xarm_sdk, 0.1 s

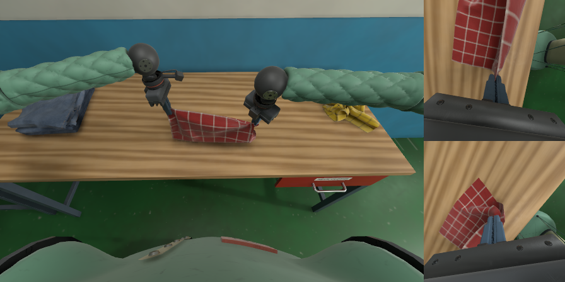R 590 -167 981, 21 -3 -98, -71 -69 -13, 2. L 630 165 995, -3 -17 -98, -99 11 2, 2. Base. Head 0 54. Camera 136 0 1494, 58 0 -82, 0 -100 0
right.set_servo_cartesian([589.8, -166.8, 981.1, -172.4, -9.3, -46.9])
right.set_gripper_position(13)
left.set_servo_cartesian([630.3, 165.2, 995.5, 179.1, -10.0, -96.2])
left.set_gripper_position(14)
base.move(0.0, 0.0, 0.0)
head.move(0.0, 54.3)

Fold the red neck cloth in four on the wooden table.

right.set_servo_cartesian([607.6, -168.6, 967.7, -174.2, -7.7, -46.4])
right.set_gripper_position(0)
left.set_servo_cartesian([657.3, 162.5, 982.1, 175.3, -9.9, -95.6])
left.set_gripper_position(0)
head.move(0.1, 54.3)
